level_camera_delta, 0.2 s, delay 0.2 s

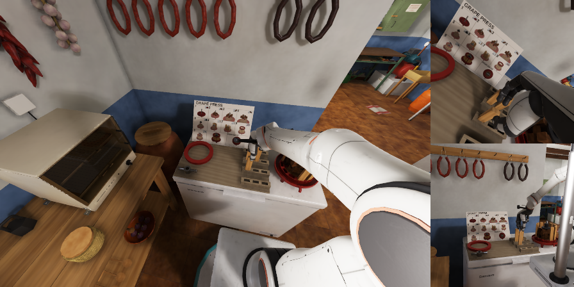R 200 598 497, 2 100 1, 21 -1 98, 39, tips 21 36 176, 33 96 178, 9 97 178, -14 57 94, -30 56 84. Base. Head 12 46. Camera 1636, 0 72 69, 100 0 0

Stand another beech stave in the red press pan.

R500502501500499501499t500500500m500499499r500500500l500500500 E500500
